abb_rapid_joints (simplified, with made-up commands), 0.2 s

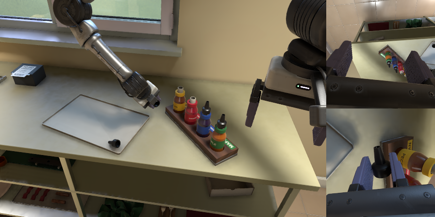R joints 27 40 -108 93 70 -51 -5, 67 -201 104, -61 14 -78, -69 40 61, 31. L joints 54 46 -62 109 67 -98 55, 483 233 457, 0 0 -100, 0 -100 0, 94. Torso joints 691. Base. Camera 849 169 718, -74 -31 -60, -40 92 2
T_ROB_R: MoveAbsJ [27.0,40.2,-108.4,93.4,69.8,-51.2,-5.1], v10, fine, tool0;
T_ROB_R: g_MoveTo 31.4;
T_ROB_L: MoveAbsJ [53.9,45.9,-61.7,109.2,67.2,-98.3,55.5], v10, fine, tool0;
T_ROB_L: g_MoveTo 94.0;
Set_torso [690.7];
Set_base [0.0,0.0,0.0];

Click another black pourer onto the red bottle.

T_ROB_R: MoveAbsJ [27.3,37.9,-107.1,91.9,77.4,-56.7,-1.5], v100, fine, tool0;
T_ROB_R: g_MoveTo 19.4;
Set_base [0.0,0.1,0.0];
